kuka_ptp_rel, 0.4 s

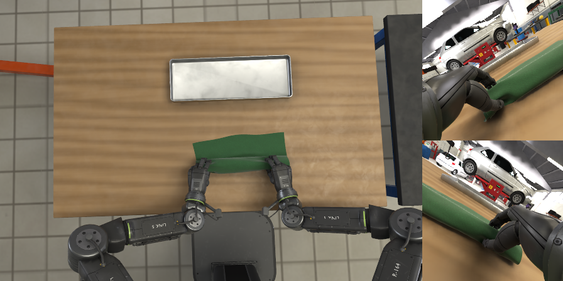R joints 64 43 -118 118 -24 -70 124, 464 -97 883, 44 22 -87, 90 -1 45, 23, tips 13 21 104, 20 57 106, 5 57 106, -9 36 47, -18 35 43. L joints 63 46 -117 118 -25 -67 124, 463 110 884, 42 -23 -87, -90 1 -44, 27, tips 14 -18 105, 20 -58 106, 5 -58 107, -8 -33 56, -18 -33 50. Torso joints 801. Base. Camera 473 90 1939, 8 0 -100, -4 -100 -1

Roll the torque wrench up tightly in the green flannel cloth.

R: GRIP(8.1)
R: SET_thumb({thumb_x -0.1, thumb_y -0.9, thumb_z 1.0})
L: GRIP(10.4)
L: SET_thumb({thumb_x 3.2, thumb_y -31.0, thumb_z -12.6})
L: SET_index({index_x -2.6, index_y 15.2, index_z -5.5})
L: SET_middle({middle_x -0.8, middle_y 15.3, middle_z -6.9})
L: SET_ring({ring_x 0.0, ring_y 0.0, ring_z -2.9})
L: SET_little({little_x -0.3, little_y 0.0, little_z -2.6})
